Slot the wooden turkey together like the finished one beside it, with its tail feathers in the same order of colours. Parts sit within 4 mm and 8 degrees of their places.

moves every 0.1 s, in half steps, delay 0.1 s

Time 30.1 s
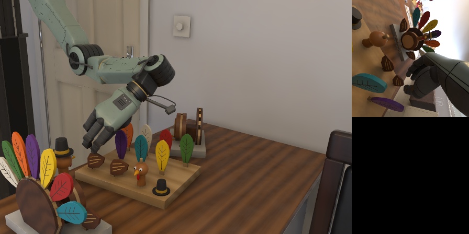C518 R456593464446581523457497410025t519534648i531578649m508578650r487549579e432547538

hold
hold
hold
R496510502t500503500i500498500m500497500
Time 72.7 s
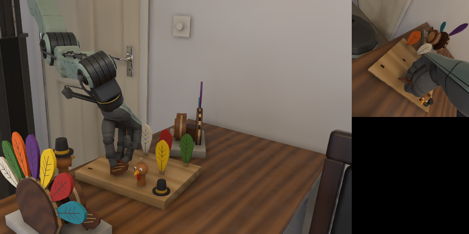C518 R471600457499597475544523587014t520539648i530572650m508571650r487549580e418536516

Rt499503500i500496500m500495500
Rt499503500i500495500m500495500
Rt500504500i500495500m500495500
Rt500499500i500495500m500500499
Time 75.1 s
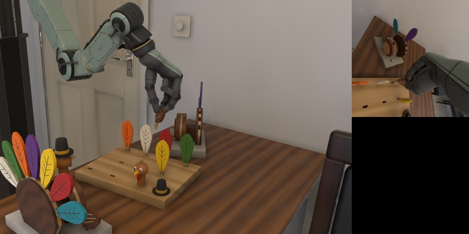C518 R499572488498598478590511542001t520545648i531565650m507564650r487551567e423553537

R548550568503536492500
R543558563503534490500
R539558557501532490500
R528556544501526492500
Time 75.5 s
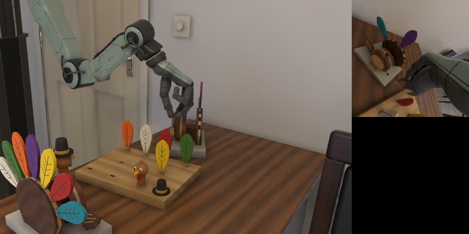C518 R509582503499598481599504516001t520545648i531565650m507564650r487551567e421563551

R516552529501518494500
R507544513500510496500
R502534502
R500518500500500500500
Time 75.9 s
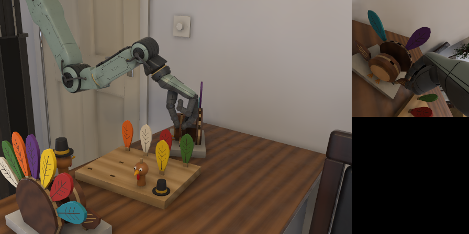C518 R514593510500598482600500501001t520545648i531565650m507564650r487551567e418569560

R500504500
hold
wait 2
R502496502500500502500
R502494504500502504500
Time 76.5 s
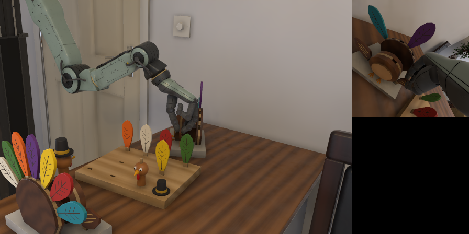C518 R514595510500598482600500501001t520545648i531565650m507564650r487551567e417569560

hold
R500498502500500502500
R500500500
R500502500
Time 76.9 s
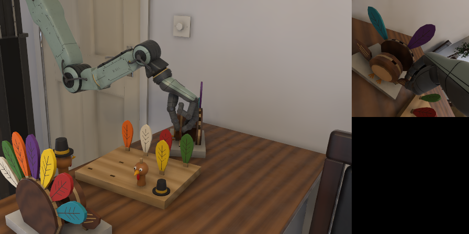C518 R514595511498598482600502500001t520545648i531565650m507564650r487551567e418569560

R500504500t500516494m500490494r500501500
R500506500
R500508500
R498508500
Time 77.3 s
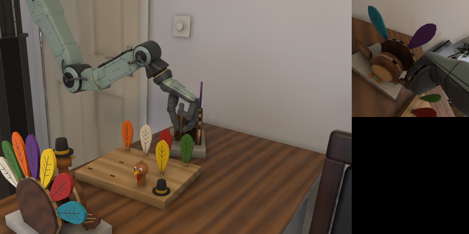C518 R514595511498598482600502500001t520544648i531565650m509564650r487551567e418569560

R498508500
R500510500
R500510500
R500510500
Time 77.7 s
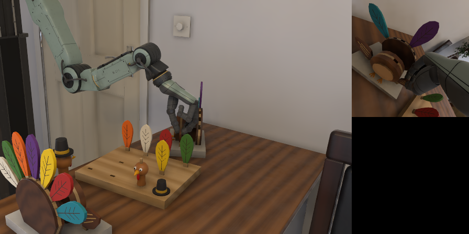C518 R514597511498598482600502500001t520544648i531565650m509564649r487552567e418569560

R500512500
R500512500
R500512500
R500512502
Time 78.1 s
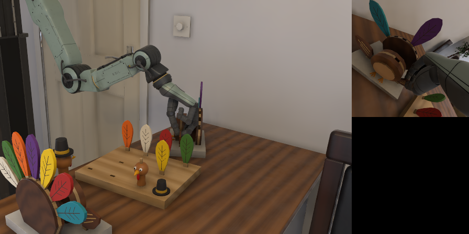C518 R514599511498598482600502500001t519544648i531565650m509564649r487552567e417569561

R500510502
R500510500
R500512500
hold
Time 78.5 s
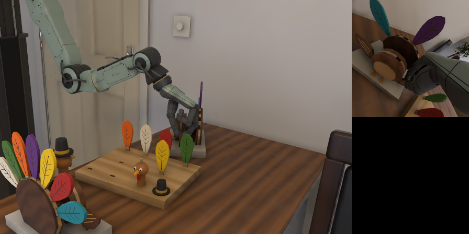C518 R514600511498598482600502500001t519544648i531564649m509563649r487552567e417569561

hold
Rt501513496i499495498m499493497
R498506500t500504499i500498499m500498499
R498504502t500499500i500501500m500501500
R500502502
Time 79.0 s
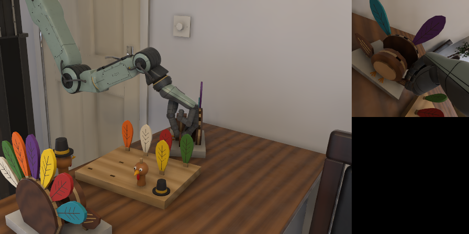C518 R514600511498598482600502500001t519543648i531564649m509563649r487552567e417569561

R500500500i500501500m500501500
Rt500500499i500501500m500501500
Rt500498500i500503500m500503500
Rt500494500i500508500m500509500r500499503
Rt501493500m500509500r500499506
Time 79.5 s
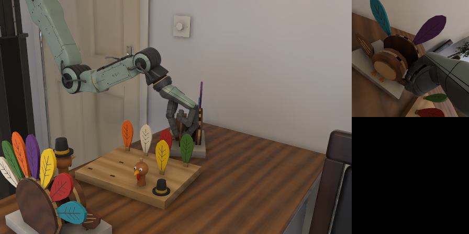C518 R514601511498598482600502500006t519541648i531567649m509566649r487552567e417570561

Rt501496501i500506501m499507501r500499506
R500498500t500500501r500499507
R500486502t500498501i500505501m499505501r500499506
R500472502t500497500i500505500m500505500r500498505
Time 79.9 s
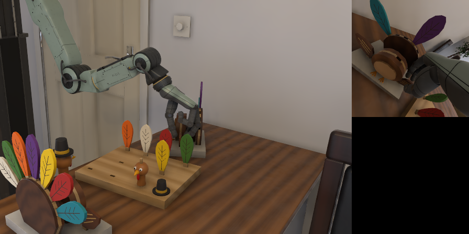C518 R514600511498598482600502500020t519535649i531575650m508575650r487550574e417570561

R496454502498498498500
R492442501496492498500
R482454496494482497500r500500501
R471474488491474493500
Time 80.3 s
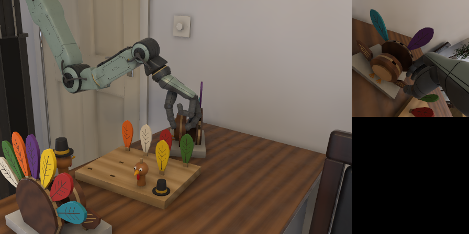C518 R513591511499598481600501503027t519533649i531579650m508579650r487548579e418569560

R465488487489472491500
R465490485487470491500
R465492487487468491500
R467490487489468491500
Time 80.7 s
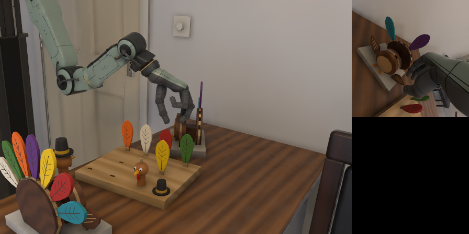C518 R507587508511596473597496524028t519533649i531580650m508580650r487548580e412571559

R465492485489470491500
R464492483487470491500
R465490485487470491500
R465490485489470493500
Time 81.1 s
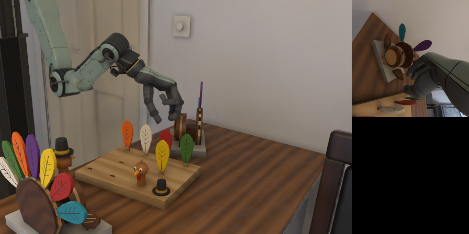C518 R500584504525591468588492547028t519533649i531580650m508580650r487548580e406573557

R465492485489470493500
R464492483487470491500
R464492483487468491500
R464490483489468493500
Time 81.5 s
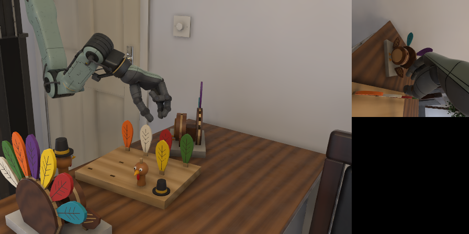C518 R492582501539586467574492567028t519533649i531580650m508580650r487548580e402573554

R466490483489470493500
R469492485489472493500
R473496486489476493500
R479500488492480495500
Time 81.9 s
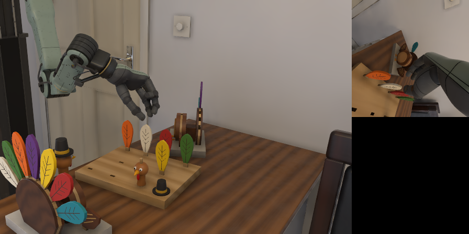C518 R485580497553580471555494583028t519533649i531580650m508580650r487548580e400572550

R487506491496486496500
R495514492498492498500
R500512496
R500504500
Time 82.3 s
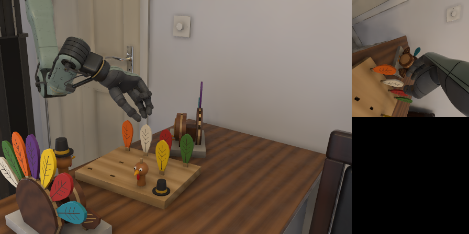C518 R482581495559576474545496589028t519533649i531580650m508580650r487548580e398571547

hold
hold
R504514500t500502500i500498500m500499500
R508530497t500506500i500494500m500495500
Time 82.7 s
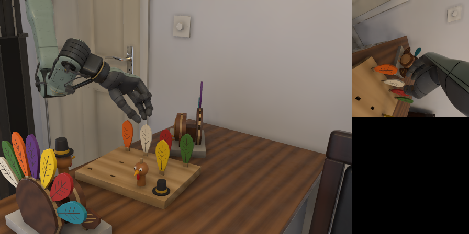C518 R482581495559577474545497589028t519533649i531579650m508580650r487548580e398571547

R512542495
R512548495t500505500i500494500m500495500
R510540495t500505500i500494500m500495500
R508528497t500504500i500494500m500495500
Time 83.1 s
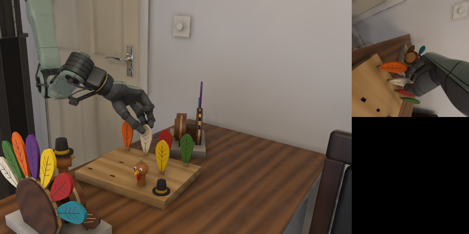C518 R485591494558577474545496589015t519539649i531573650m508574650r487548580e398572549

R504514500t500505500i500494500m500495500
Rt500505500i500494500m500495500
Rt500505500i500494500m500495500
Rt500503500i500497500m500495500
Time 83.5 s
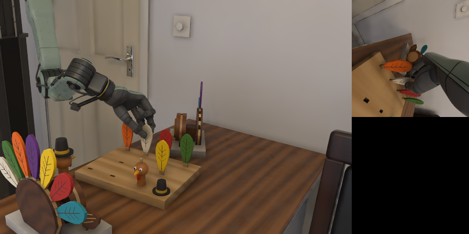C518 R486594494559577474545496589004t520544649i531566651m508568650r487548580e398572549

Ri499497499m500499500
Rt501510497i498495498m500497498r500500498
Rt502517493i498491496m499495496r500500496
Rt502521492i498490496m499492496
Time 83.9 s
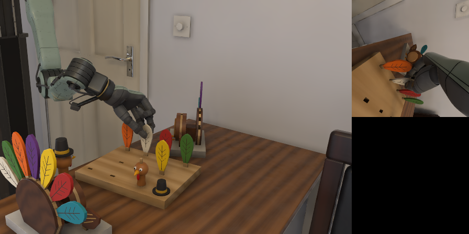C518 R486594494559577474545496589002t519544649i531565651m508566650r487549579e398572549

Ri498489496m499492496r500500496
Rr500500497
R500498500r500500497
R500484500r500500497
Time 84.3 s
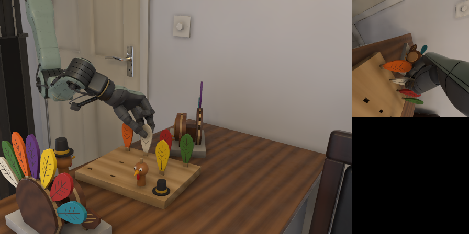C518 R486594494559577474545496589001t519545649i532564651m508566649r487549574e398572549

R502468498
R506458498504502502500t502520493r500501497
R512454499508508505500
R524468498515514509500r500501497
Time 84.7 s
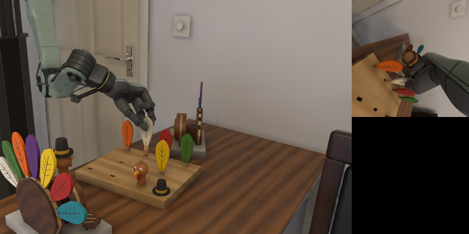C518 R486587494557578474546495588001t519545649i532564650m508566649r487549571e400571547

R536482495523520512500
R540488493525522512500r500501498
R538488493525524512500
R538488495525524512500
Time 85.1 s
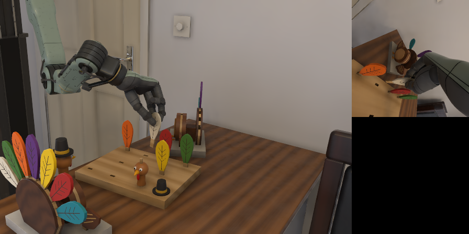C518 R494583493546586480560486579001t519545649i532564650m508566649r487550568e405567543

R538488493525522512500r499501499
R538488493525522512500
R538488493525524512500
R538488493525524512500
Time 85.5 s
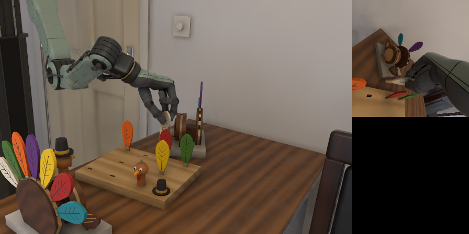C518 R501581492535593490573479565001t519545649i532564650m508566649r486551567e412561538

R536488493523522512500
R536488493523522512500
R537490491525524512500
R537490491525524512500
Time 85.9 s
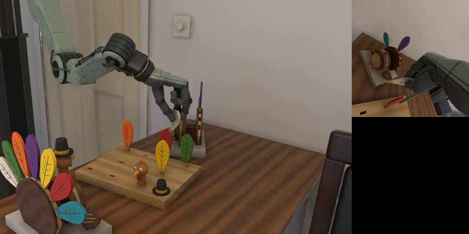C518 R509578491524597505587477544001t519545649i532564650m508566649r486551567e418555534

R537490491525524512500
R535490491525524512500
R536490493523522512500
R536490493523522512500
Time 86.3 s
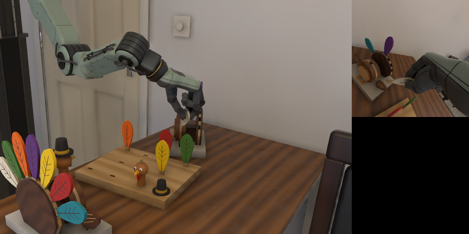C518 R517576489516596521595479523001t519545649i532564650m508566649r486551567e425546530

R535490491525524512500
R535492491523524512500
R534498493521522512500
R524522498517516509500
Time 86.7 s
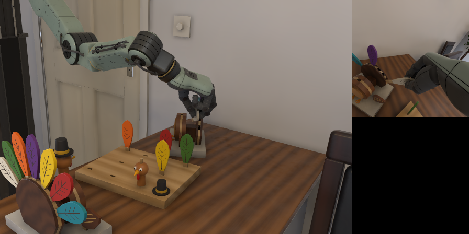C518 R525574489511592537599487502001t519545649i532564650m508566649r486551567e431537526

R516544503510510505500t503520493i497489495
R508544503504506502500
R502532502
R498518502
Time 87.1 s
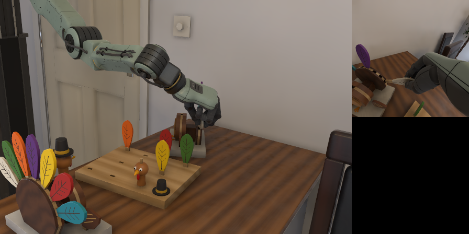C518 R528582489510590543599491495001t519545649i532564650m508566649r486551567e434532524

hold
hold
R500500502
hold
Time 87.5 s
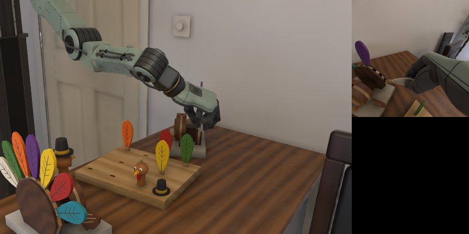C518 R528584489510590543599491495001t519545649i532564650m508566649r486551567e433533525

hold
R500500500500504504500
R502500500501508508500
R502502502501510510500
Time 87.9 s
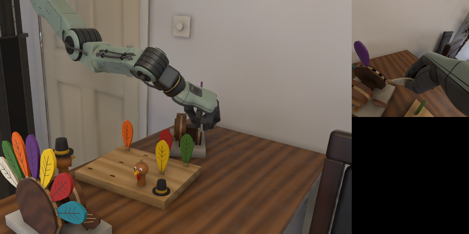C518 R528584489509590542599493492001t519545649i532564650m508566649r486551567e433533525

R500502504503510510500
R500502504503508508500
R500500500500506504500
R500502504500502502500
